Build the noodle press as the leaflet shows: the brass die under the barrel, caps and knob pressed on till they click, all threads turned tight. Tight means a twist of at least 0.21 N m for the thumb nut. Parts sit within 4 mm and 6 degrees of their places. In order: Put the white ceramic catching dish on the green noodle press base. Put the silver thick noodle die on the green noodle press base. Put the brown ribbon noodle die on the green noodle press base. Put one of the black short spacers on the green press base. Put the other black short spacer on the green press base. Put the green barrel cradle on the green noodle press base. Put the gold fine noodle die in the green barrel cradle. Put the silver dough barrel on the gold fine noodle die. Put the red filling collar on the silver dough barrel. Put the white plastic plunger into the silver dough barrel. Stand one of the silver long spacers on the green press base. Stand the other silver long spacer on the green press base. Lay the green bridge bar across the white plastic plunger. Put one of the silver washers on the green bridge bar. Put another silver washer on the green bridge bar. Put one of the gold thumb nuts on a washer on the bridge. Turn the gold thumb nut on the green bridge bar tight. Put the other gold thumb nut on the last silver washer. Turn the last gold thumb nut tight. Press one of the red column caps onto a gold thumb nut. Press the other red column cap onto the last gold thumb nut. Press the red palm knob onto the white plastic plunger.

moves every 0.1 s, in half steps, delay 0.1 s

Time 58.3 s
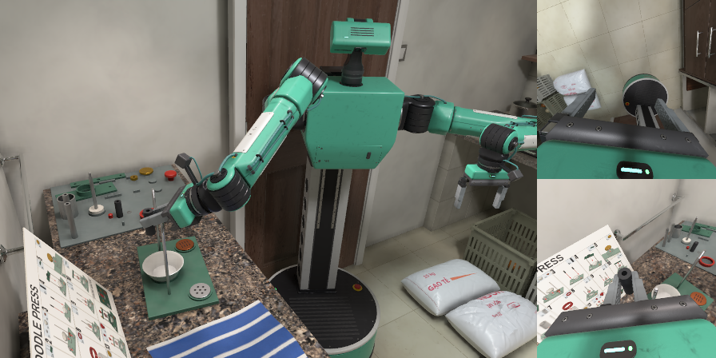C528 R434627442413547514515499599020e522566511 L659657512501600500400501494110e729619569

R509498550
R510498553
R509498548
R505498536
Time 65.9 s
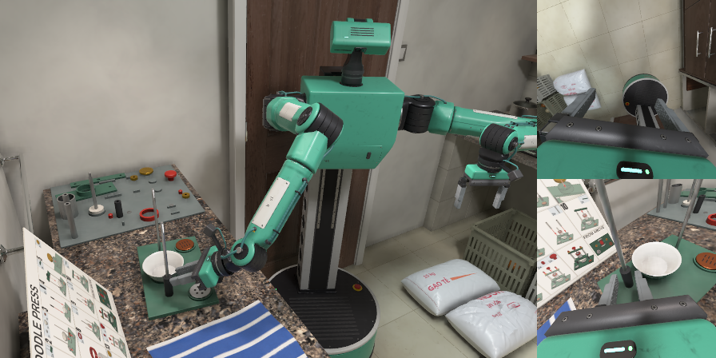C528 R444680455412547513515501599031e534592502 L659657512501600500400501494110e729619569

R500436500
R499422503
R499406503
R498398501
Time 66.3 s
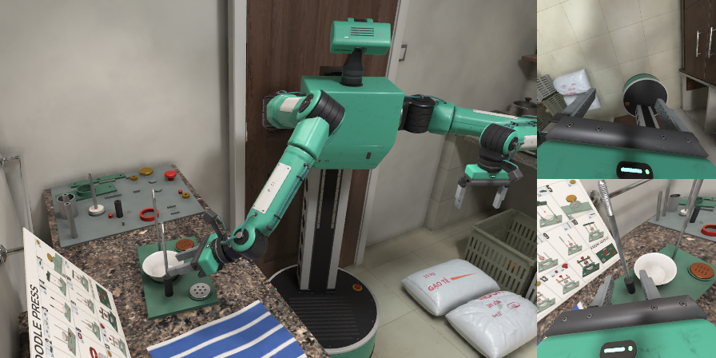C528 R444668454412546513515501599048e534583505 L659657512501600500400501494110e729619569

R498394501
R497396503
R491398511500498500500
R482400522500494500500e502440539
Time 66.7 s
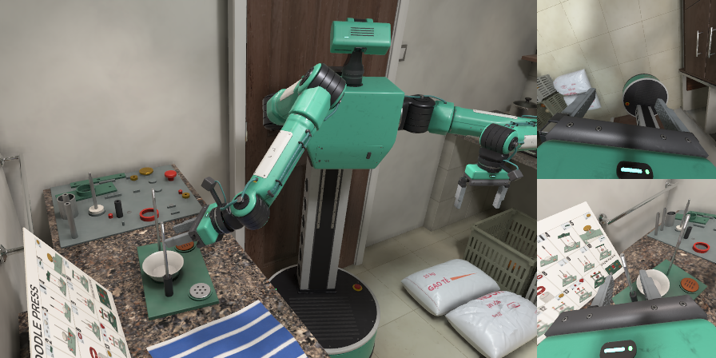C528 R444645454412546513515501599048e534568512 L659657512501600500400501494110e729619569

R467416542499488498500e503440543
R453438559499484498500
R443468572499480498500
R437496579501476497500
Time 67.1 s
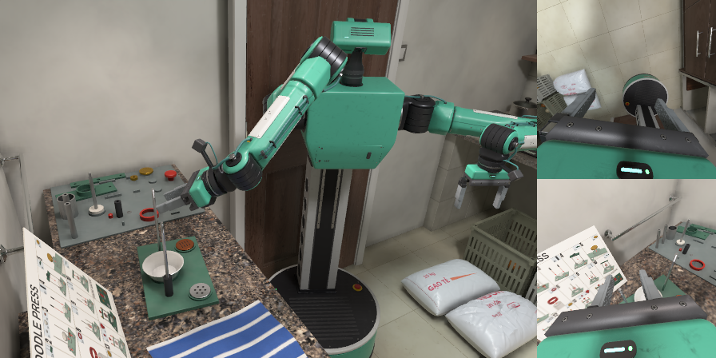C528 R438627463412547505507501600048e535553523 L659657512501600500400501494110e729619569

R437514580501476497500
R439520580499476498500
R437524580499476498500
R439524580501476496500
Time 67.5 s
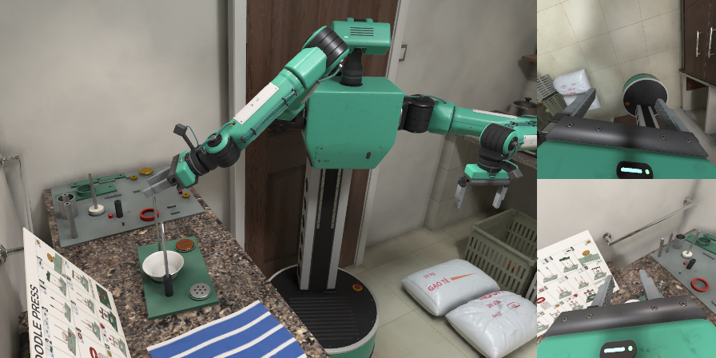C528 R424628480413549489488501599048e537550526 L659656512501600500400501494110e729619569

R440526582501476496500e536632422
R442524581501476496500e504638419
R440522577499476498500e460608433
R439522580499476498500e424572446
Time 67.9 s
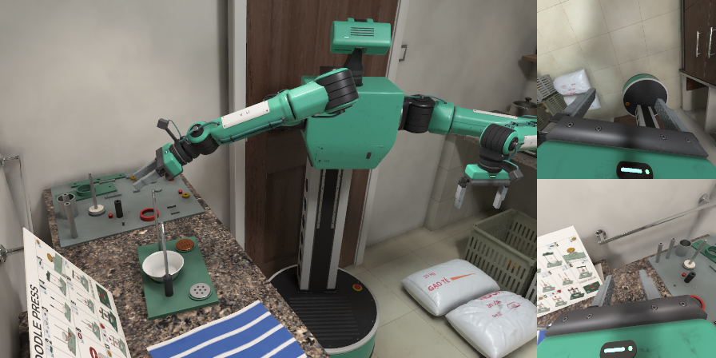C528 R411634497418552475470500596048e543575511 L659657512501600500400501494110e729619569

R438522582500474500500e399546458
R440522582502474499500
R442524581501476497500
R442524581501476497500e356510495
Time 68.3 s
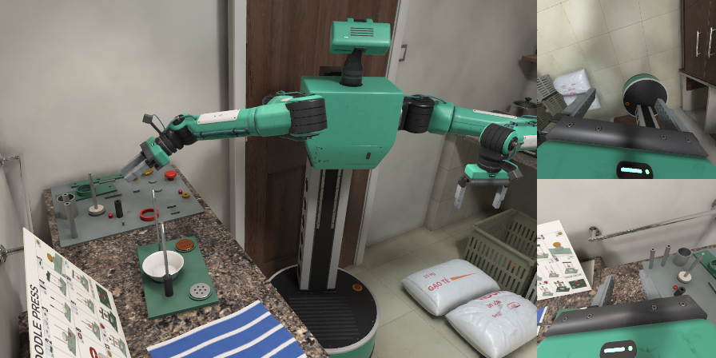C528 R398639514425553460453500588048e521586502 L659657512501600500400501494110e729619569

R442526581501476497500e350506509
R444530581501476497500e350510522
R446542576501478497500
R451554570501480497500
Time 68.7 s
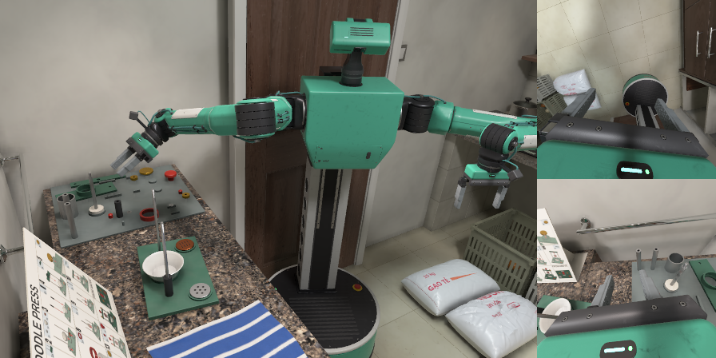C528 R386645531434555448438499578048e489588503 L659656512501600500400501494110e729619569

R462570558499482498500
R470582545499486498500e410546533
R480580531500492500500e437540526
R491570519500496500500e462536514
